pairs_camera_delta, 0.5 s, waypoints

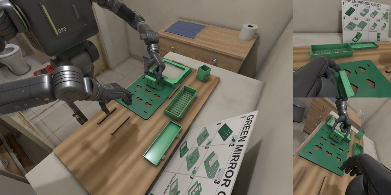R -120 30 568, 6 67 74, 73 -54 43, 65, tips 15 7 124, 21 87 126, 4 87 125, -13 86 122, -27 88 110. L 24 -102 770, -39 90 19, -78 -44 45, 39, tips 15 -11 124, 16 -85 126, 6 -45 63, -10 -43 56, -22 -42 51. Base. Camera 1440, -6 -67 -74

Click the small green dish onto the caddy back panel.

R: position x=+0 y=+0 z=+0 rotation rx=+0.3 ry=+0.4 rz=+0.4 grip=-1 thumb thumb_x=+0 thumb_y=+0 thumb_z=+0 index index_x=+0 index_y=+0 index_z=+0 middle middle_x=+0 middle_y=+0 middle_z=+0 ring ring_x=+0 ring_y=+0 ring_z=+0 little little_x=+0 little_y=+1 little_z=+0 | L: position x=+0 y=+3 z=+4 rotation rx=+0.2 ry=+0.2 rz=-0.1 grip=-16 thumb thumb_x=+3 thumb_y=-38 thumb_z=-9 index index_x=+4 index_y=+38 index_z=-8 ring ring_x=+0 ring_y=+1 ring_z=+0 little little_x=+0 little_y=+0 little_z=+0
